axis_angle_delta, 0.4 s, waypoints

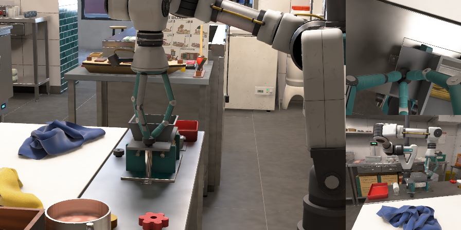R 423 144 964, 0 0 -100, -13 -99 -1, 9, tips 0 -10 200, 10 7 199, -9 6 199. Base. Camera 83 1391 1309, 22 -95 -23, -97 -23 2

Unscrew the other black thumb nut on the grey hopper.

position: 0.0 -0.1 -1.0; rotation: -0.01 0.00 1.00 64.6; gripper: 1.1; thumb: 0.0 0.0 0.0; index: 0.1 -0.2 0.2; middle: -0.1 0.1 0.1
base: 0.0 0.0 0.0
